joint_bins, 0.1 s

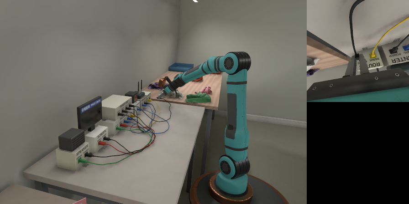R joints 26 4 112 49 35 -72, 758 -230 63, 69 15 -71, -21 98 0, 11. Camera -219 1263 602, 54 -78 -31, -81 -58 4

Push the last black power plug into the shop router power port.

127 131 125 129 129 125 0
